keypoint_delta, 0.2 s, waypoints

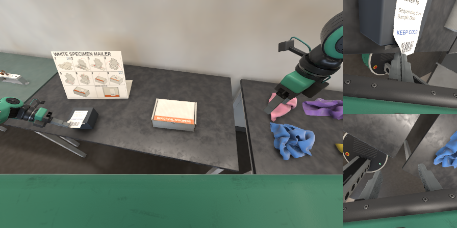R 334 323 261, 0 100 -2, 87 1 49, 70. L -556 601 348, 70 71 -1, 71 -70 0, 0. Base. Head 0 55. Camera 1497, 0 82 57, 100 0 0

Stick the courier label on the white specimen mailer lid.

R499500500 L498486500500501501500501500 B500500500 E505497
